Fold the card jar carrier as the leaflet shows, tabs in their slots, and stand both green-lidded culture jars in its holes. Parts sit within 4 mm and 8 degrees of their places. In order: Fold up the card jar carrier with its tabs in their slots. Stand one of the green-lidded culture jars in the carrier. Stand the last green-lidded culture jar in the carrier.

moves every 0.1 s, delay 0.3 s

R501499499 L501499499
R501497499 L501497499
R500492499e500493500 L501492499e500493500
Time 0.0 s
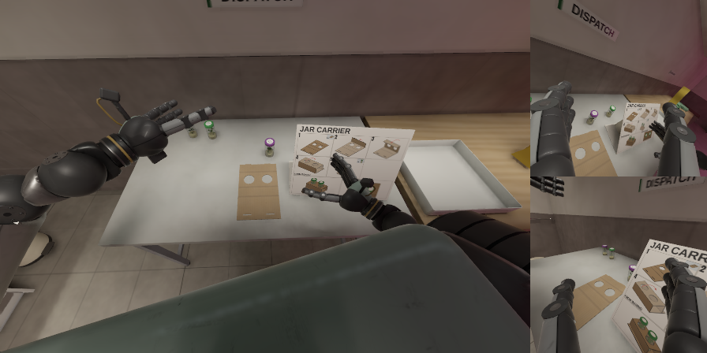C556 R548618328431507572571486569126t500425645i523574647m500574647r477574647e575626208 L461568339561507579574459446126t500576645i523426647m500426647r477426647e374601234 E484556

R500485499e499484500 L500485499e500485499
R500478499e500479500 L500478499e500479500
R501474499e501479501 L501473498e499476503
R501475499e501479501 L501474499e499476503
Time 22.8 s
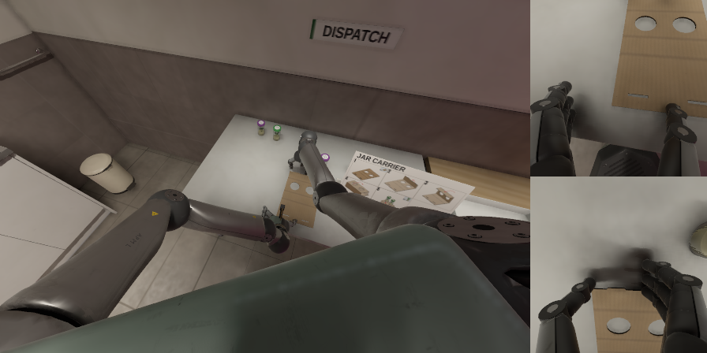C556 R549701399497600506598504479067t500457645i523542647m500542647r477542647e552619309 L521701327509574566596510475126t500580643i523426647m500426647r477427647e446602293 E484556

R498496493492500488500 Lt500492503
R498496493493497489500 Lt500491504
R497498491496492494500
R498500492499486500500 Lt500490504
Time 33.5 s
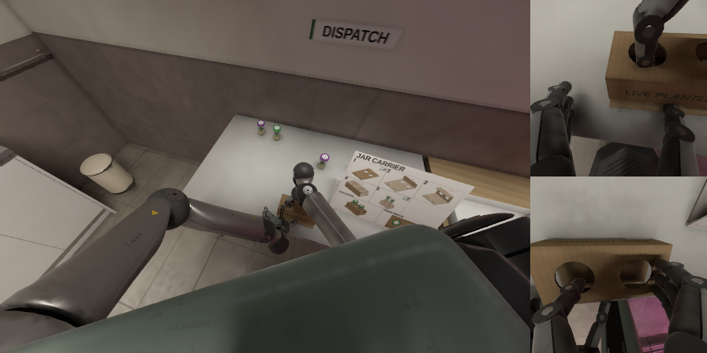C556 R544691335511598486597486481100t500441645i523558646m500559646r477560646e573639262 L521701326511575566596509473126t500577645i523426647m500426647r477426647e446602294 E484556

R499506495
R498505492i500500501
R498504491r500497500 L496509502
R498505493m500498500 L498500501502498510500
Rr500499500 L500494500
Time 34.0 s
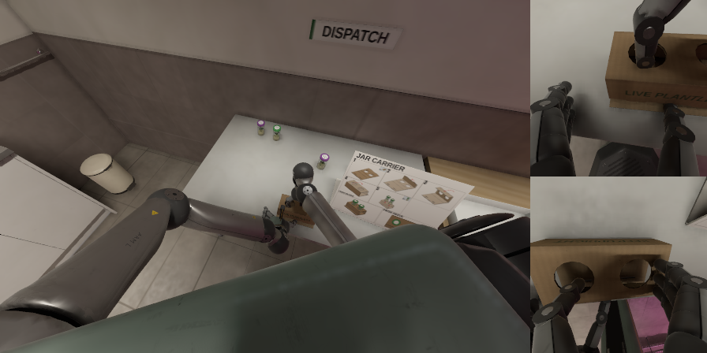C556 R544691335512598486597486481100t500440645i523558646m500559647r477559647e574639262 L521701327511575566596509473126t500577645i523426647m500426647r477426647e446602294 E484556

Rm500499500r500501500 L500493503502498508500
L499496505t500490503
Ri500498502m500501500 L499499506t500494501
R498504496t500497499r500501500 L499500506t500497501
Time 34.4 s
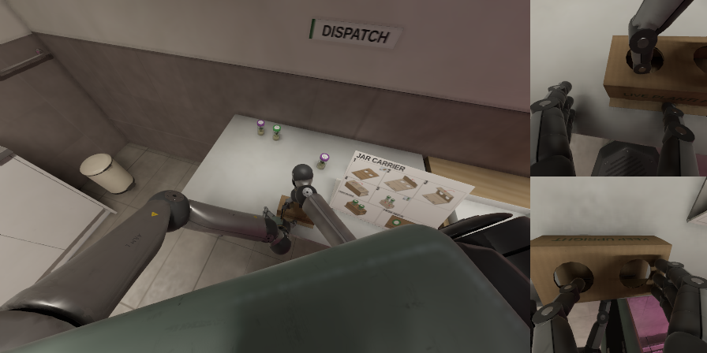C556 R543691333512598486597486482101t500439645i523559646m500558647r477556647e574639260 L521700325507575566596513474126t500572646i523426647m500426647r477426647e446603292 E484556

R499504496502499501500 Lt500499500
R499503496504498501500 L498500501t500501500
R499499497t500497499i500497501 L497499495t500501499
R499495499t500498499 L496497490t500502499
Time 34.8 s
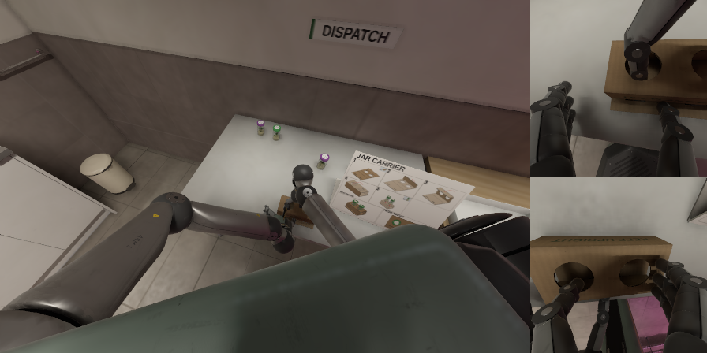C556 R543691333512598486597486481101t500439645i523560647m500558647r477557647e574639260 L522699327505575566595517474124t500568648i523426647m500426647r477426647e447604292 E484556

R500490503501500501500t500499499 L495494488t500503499
R501482506503500500500t500502501i500500499 L496492490t500506498
R502470508507499498500t500503501 L497491492
R501467508508498497500i500501499 L498493494
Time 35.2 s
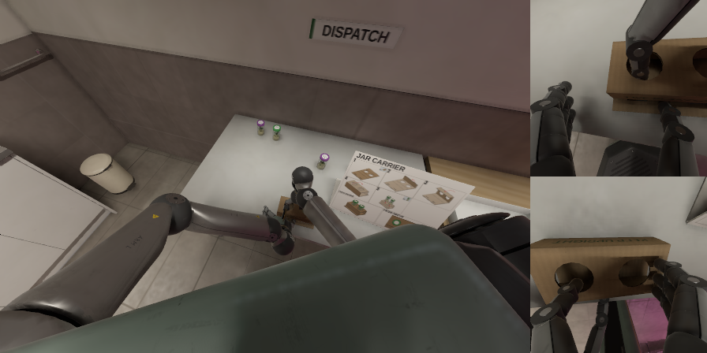C556 R543691333512599490597486482103t500437644i523558648m500558647r477558647e575638258 L520698325504574567595518475126t500569647i523426647m500426647r477426647e446605291 E484556

R501479504 L499496497
R500494500501500500500
hold
hold
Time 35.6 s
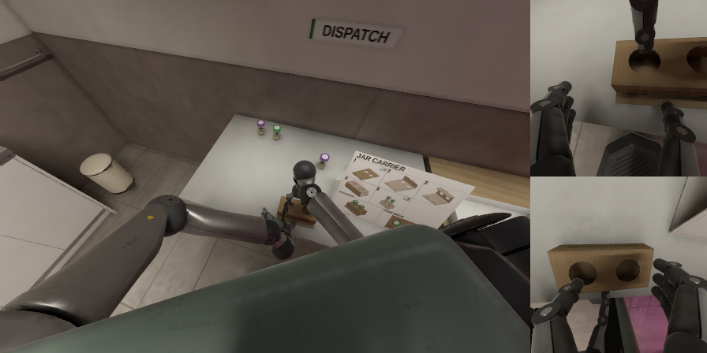C556 R544680336515599499597485482101t500439645i523557647m500558647r477558647e582637262 L519695321503574567595518475126t500574645i523426647m500426647r477426647e443605291 E484556

hold
hold
R498499499
R497499498
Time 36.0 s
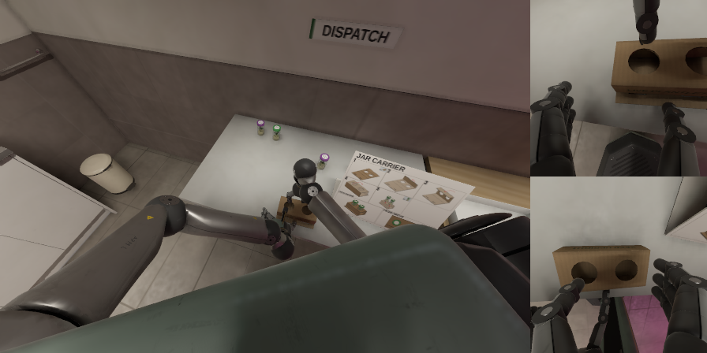C556 R544678336515599499597485482100t500440645i523558647m500558647r477558647e582636262 L519695321503574567595518475126t500575645i523426647m500426647r477426647e443605290 E484556

hold
hold
hold
R500496500503500498500 L487494496
R501493501506500495500 L474488494499500500500
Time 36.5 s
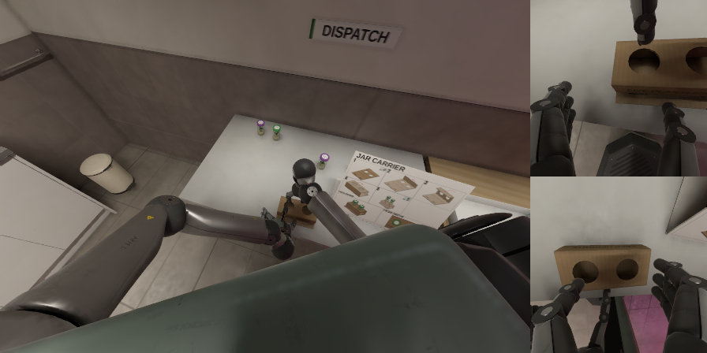C556 R544678336515599499597485482100t500440645i523558647m500558647r477558647e582636262 L519695321503574567595518475126t500575645i523426647m500426647r477426647e443605290 E484556

R500491501507500494500 L462484492e458493499
R499492500506500495500 L456481491499500501500e452492496
R500495499 L452478490498500501500e450489494
R500498498 L453478490e452486492
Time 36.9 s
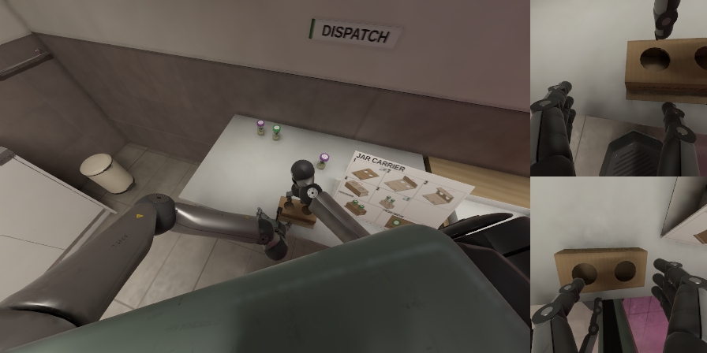C556 R544676337519598505597482481100t500440645i523558647m500558647r477558647e585635264 L512692320503575566595518475126t500575645i523426647m500426647r477426647e437604291 E484556

L453479490498499500500e453483490
L453479490498499501500e454481490
L461482492e463480490
L469486494499500501500e471483492
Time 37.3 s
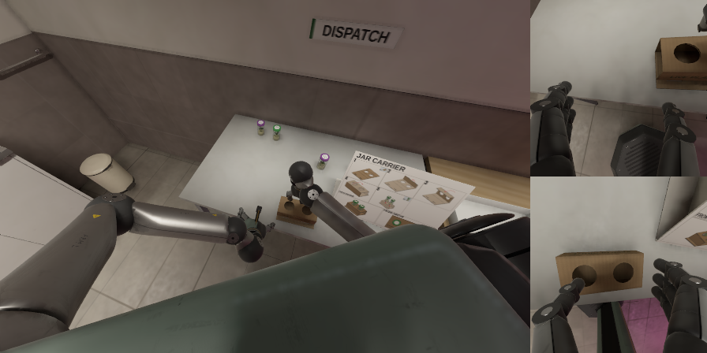C556 R545675337523597509596479480100t500440645i523558647m500558647r477558647e590633266 L492683316503577564595518475126t500575645i523426647m500426647r477426647e416599289 E484556

R500499499 L484493496
L495498498
hold
hold
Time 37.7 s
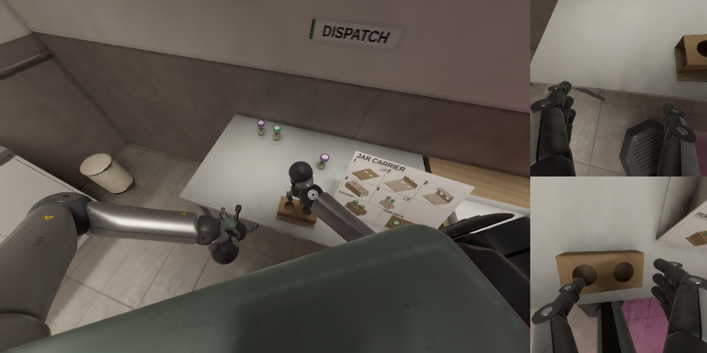C556 R545675337523597509596479480100t500440645i523558647m500558647r477558647e590633266 L477676313502578563595518474126t500575645i523426647m500426647r477426647e400591285 E484556

hold
B500500496
B501501489
B502501480
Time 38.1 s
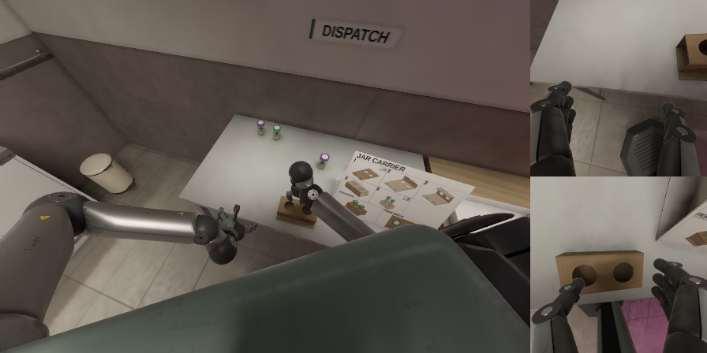C556 R545675337522597509596480480100t500440645i523558647m500558647r477558647e590633266 L476676313501578562595519475126t500575645i523426647m500426647r477426647e399590284 E484556

B503502472
B504502464
B505502457
B506502450
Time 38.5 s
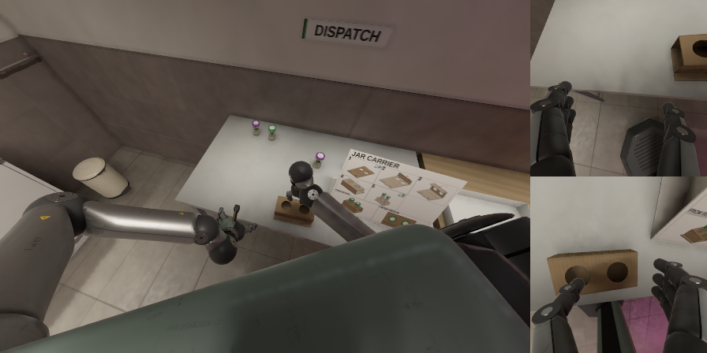C556 R545675337523597509596479480100t500440645i523558647m500558647r477558647e590633267 L476676313501578562595519475126t500575645i523426647m500426647r477426647e398590283 E484556

B506503443
B507504437
B507504432
B508504428
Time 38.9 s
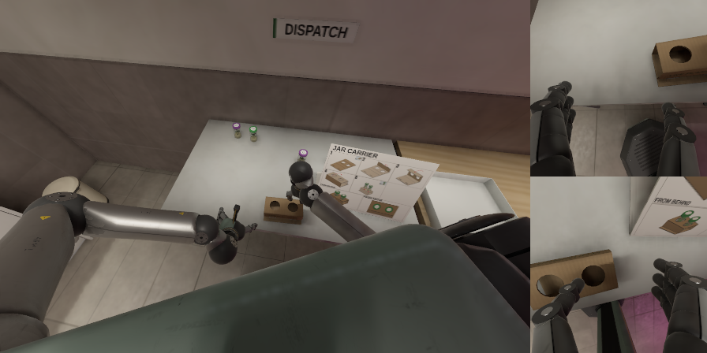C556 R545675337523597509596479480100t500440645i523558647m500558647r477558647e589633267 L476676313501578562595519475126t500575645i523426647m500426647r477426647e398590282 E484556

B508504424
B509504421
B509504418
B509504417
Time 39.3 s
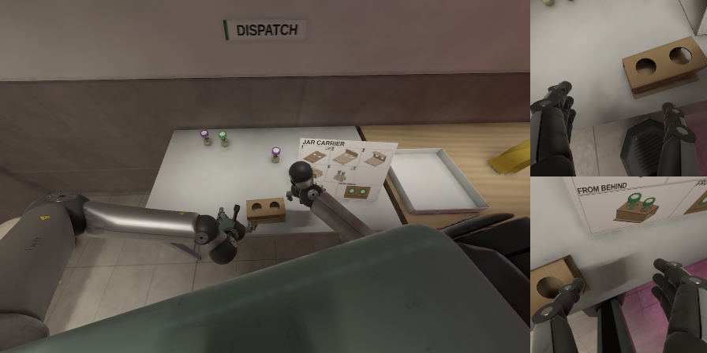C556 R545675337522597509596480480100t500440645i523558647m500558647r477558647e589633268 L476676313501578562595519475126t500575645i523426647m500426647r477426647e398590281 E484556

B509504416
B509504418
B509504418
B509504420
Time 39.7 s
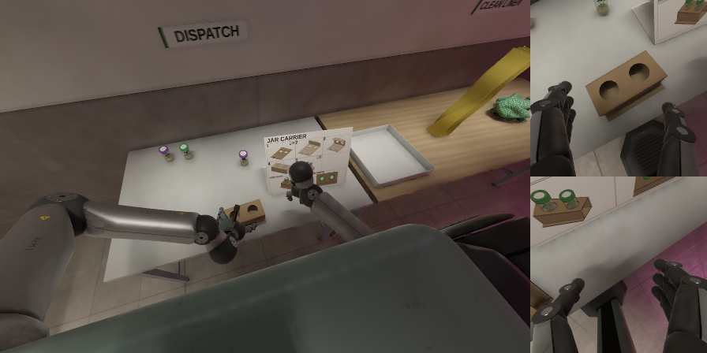C556 R545675337522597509596480480100t500440645i523558647m500558647r477558647e589633268 L476676313501578562595519475126t500575645i523426647m500426647r477426647e397590281 E484556

B509504422
B508504426
B507504431
B507503436
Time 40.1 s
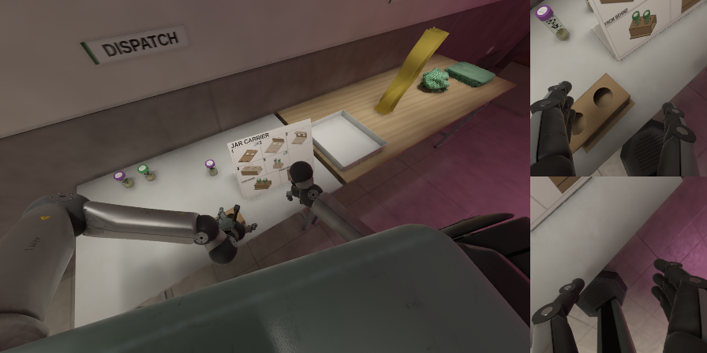C556 R545675337522597509596480480100t500440645i523558647m500558647r477558647e589633268 L476676313501578562595519475126t500575645i523426647m500426647r477426647e397590281 E484556

B507503442
B506503448
B505503455
B504502462
